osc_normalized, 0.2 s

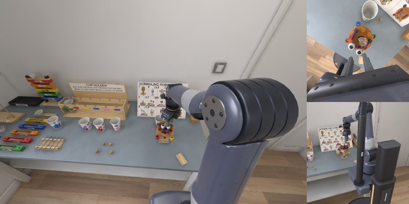R 464 87 1006, 4 2 -100, 77 -63 1, 29. Base. Camera 26 159 1528, 76 3 -65, 5 -100 0

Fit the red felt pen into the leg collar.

[0.000, 0.000, 0.000, 0.000, 0.000, 0.000, 0.48, -0.034, -0.137, 0.079]
